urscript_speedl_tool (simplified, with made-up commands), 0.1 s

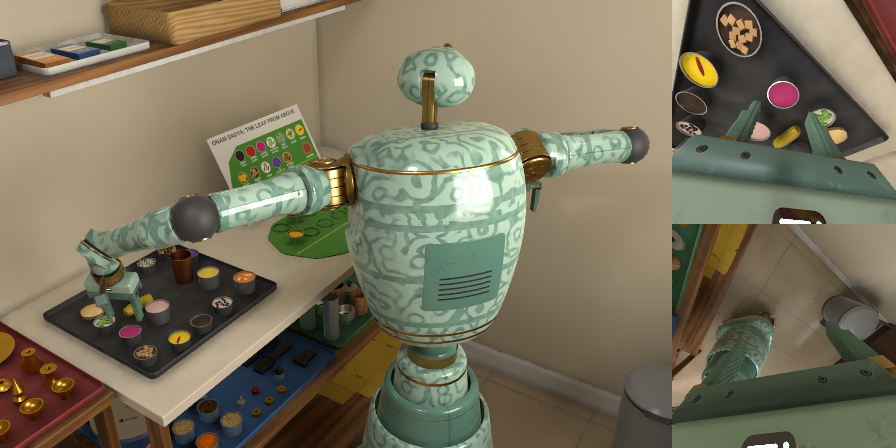R 502 902 1733, 0 100 0, 97 0 25, 110. L -523 911 1268, 4 98 20, -99 1 14, 63. Base. Camera 994, -1 47 88, 100 3 0

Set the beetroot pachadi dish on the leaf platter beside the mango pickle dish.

right: speedl(in_tool([0.000, 0.000, 0.000, 0.00, 0.00, 0.00]), a=5)
right: rq_move(0)
left: speedl(in_tool([0.004, -0.004, 0.065, 0.00, 0.00, 0.00]), a=5)
left: rq_move(109)
set_base([0.000, 0.000, 0.00])
